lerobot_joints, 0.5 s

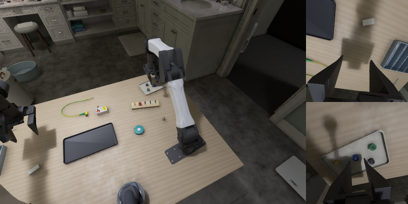R joints -10 52 49 78 90 1, 494 -375 37, 2 0 -100, 18 98 1, 38. L joints 2 27 75 80 91 -1, 398 294 105, -3 2 -100, 4 100 2, 75. Camera -93 -38 641, 56 -32 -76, -49 -87 0
{"right_j1.pos": -10.0, "right_j2.pos": 51.6, "right_j3.pos": 49.3, "right_j4.pos": 77.9, "right_j5.pos": 89.6, "right_j6.pos": 0.5, "right_grip.pos": 51, "left_j1.pos": 1.7, "left_j2.pos": 26.7, "left_j3.pos": 75.5, "left_j4.pos": 79.8, "left_j5.pos": 91.2, "left_j6.pos": -0.9, "left_grip.pos": 100}

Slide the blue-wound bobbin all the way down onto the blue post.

{"right_j1.pos": -10.3, "right_j2.pos": 53.6, "right_j3.pos": 49.3, "right_j4.pos": 77.7, "right_j5.pos": 89.6, "right_j6.pos": 0.5, "right_grip.pos": 51, "left_j1.pos": 1.7, "left_j2.pos": 26.7, "left_j3.pos": 75.5, "left_j4.pos": 79.8, "left_j5.pos": 91.2, "left_j6.pos": -0.9, "left_grip.pos": 100}
